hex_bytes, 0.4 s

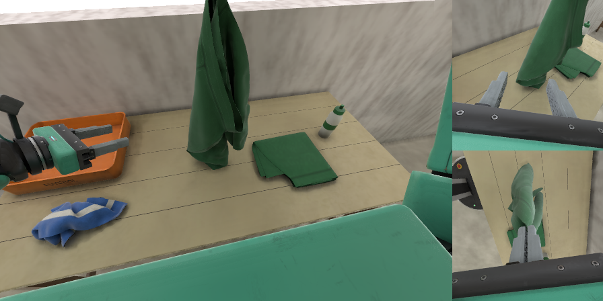R -27 46 457, -3 100 0, -21 0 98, 2. L -268 306 283, 55 42 72, 80 0 -60, 60. Base. Head -12 52. Camera 658, 0 79 62, 100 0 0

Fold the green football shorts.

7FA80380180A7FC802FE380480380A800800800748800800800800800
